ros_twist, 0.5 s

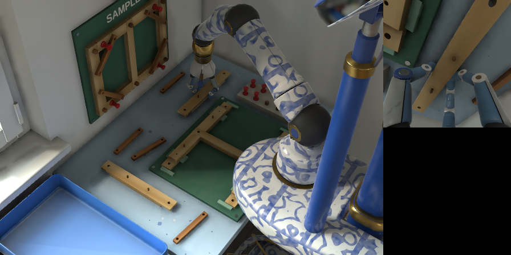R 563 -233 9, 0 0 -100, 100 1 0, 25, tips 0 -33 146, 5 13 140, -7 13 140. Base. Camera -272 965 1352, 41 -55 -72, -81 -59 0

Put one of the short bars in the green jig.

twist: {linear: {x: -0.028, y: 0.137, z: 0.090}, angular: {x: 0.02, y: 0.06, z: -0.66}}
gripper: {position: 0.010}
thumb: {thumb_x: 0.000, thumb_y: 0.000, thumb_z: 0.000}
index: {index_x: 0.002, index_y: -0.002, index_z: -0.001}
middle: {middle_x: -0.002, middle_y: -0.002, middle_z: 0.000}
cmd_vel: {linear: {x: 0.000, y: 0.000}, angular: {z: 0.000}}
